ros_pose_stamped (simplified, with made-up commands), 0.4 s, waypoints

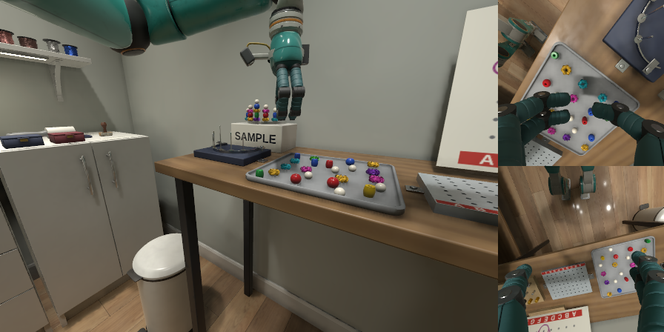R 370 41 1045, 0 0 -100, 0 100 0, 126, tips 0 -75 146, 12 74 147, -12 74 147. L 476 288 907, 0 -5 -100, 70 71 -4, 24, tips 0 21 129, 12 -20 130, -12 -20 130. Base. Camera 157 66 924, 67 68 -28, 71 -70 0
right_pose: {position: {x: 0.3695, y: 0.0413, z: 1.0447}, orientation: {x: 0.001, y: 1.000, z: 0.000, w: 0.000}}
right_gripper: {position: 0.1261}
right_thumb: {thumb_x: 0.0000, thumb_y: -0.0749, thumb_z: 0.1456}
right_index: {index_x: 0.0115, index_y: 0.0736, index_z: 0.1467}
right_middle: {middle_x: -0.0115, middle_y: 0.0736, middle_z: 0.1467}
left_pose: {position: {x: 0.4755, y: 0.2881, z: 0.9068}, orientation: {x: 0.381, y: 0.924, z: -0.023, w: 0.007}}
left_gripper: {position: 0.0239}
left_thumb: {thumb_x: 0.0000, thumb_y: 0.0211, thumb_z: 0.1292}
left_index: {index_x: 0.0115, index_y: -0.0199, index_z: 0.1300}
left_middle: {middle_x: -0.0115, middle_y: -0.0199, middle_z: 0.1300}
base: {forward: 0.0000, left: 0.0000, turn_left: 0.000}

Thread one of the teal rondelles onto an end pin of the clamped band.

right_pose: {position: {x: 0.3698, y: 0.0414, z: 1.0450}, orientation: {x: 0.001, y: 1.000, z: 0.000, w: 0.000}}
left_pose: {position: {x: 0.5389, y: 0.2965, z: 0.8367}, orientation: {x: 0.302, y: 0.953, z: 0.001, w: 0.003}}
left_gripper: {position: 0.0244}
left_thumb: {thumb_x: 0.0000, thumb_y: 0.0206, thumb_z: 0.1292}
left_index: {index_x: 0.0115, index_y: -0.0202, index_z: 0.1301}
left_middle: {middle_x: -0.0115, middle_y: -0.0202, middle_z: 0.1301}
